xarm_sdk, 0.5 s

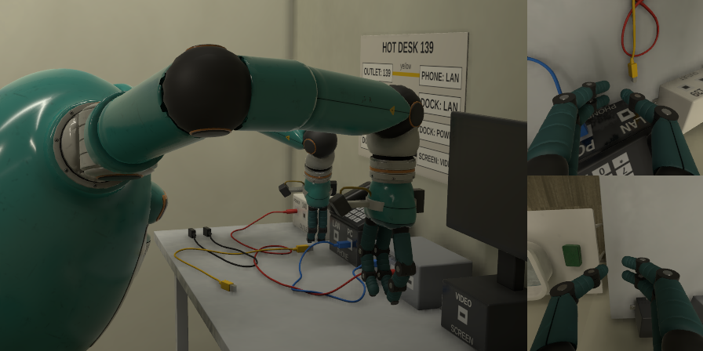R 416 -418 154, -1 0 -100, -2 100 0, 19, tips 0 -18 145, 12 17 147, -12 17 147. L 562 259 61, 9 36 -93, 21 90 37, 15, tips 0 16 145, 12 -16 147, -12 -15 147. Base. Camera -21 -1316 471, 28 95 -17, 96 -28 0
right.set_servo_cartesian([416.3, -418.0, 154.3, 179.7, -0.7, -179.1])
right.set_gripper_position(125)
right.move_thumb(0.0, -18.5, 145.4)
right.move_index(11.5, 17.4, 146.6)
right.move_middle(-11.5, 17.1, 146.8)
left.set_servo_cartesian([562.3, 259.1, 61.2, 158.1, 0.3, 166.6])
left.set_gripper_position(99)
left.move_thumb(0.0, 16.3, 145.3)
left.move_index(11.5, -15.5, 146.7)
left.move_middle(-11.5, -15.4, 146.8)
base.move(0.0, 0.0, 0.0)

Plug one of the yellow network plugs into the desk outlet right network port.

right.set_servo_cartesian([416.3, -418.1, 154.2, 179.7, -0.6, -179.1])
right.set_gripper_position(129)
right.move_thumb(0.0, -18.9, 145.5)
right.move_index(11.5, 17.6, 147.0)
right.move_middle(-11.5, 17.4, 146.9)
left.set_servo_cartesian([556.4, 277.9, 50.6, 158.0, -0.2, 173.6])
left.set_gripper_position(87)
left.move_thumb(0.0, 15.9, 145.1)
left.move_index(11.5, -14.5, 146.7)
left.move_middle(-11.5, -14.3, 146.8)
base.move(0.1, 0.0, 0.0)
